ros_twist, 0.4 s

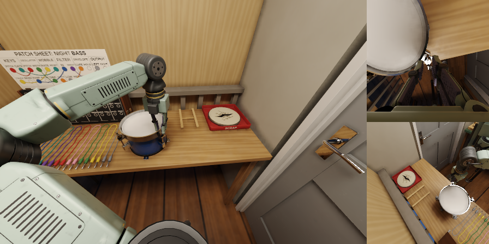R 645 -38 184, 0 0 -100, -42 -91 0, 20. Head -16 39. Camera 238 -24 532, 75 -21 -63, -28 -96 0

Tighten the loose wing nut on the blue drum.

twist: {linear: {x: 0.002, y: -0.001, z: -0.018}, angular: {x: 0.00, y: 0.00, z: 0.06}}
gripper: {position: 0.001}
head: {pan: 0.00, tilt: 0.00}
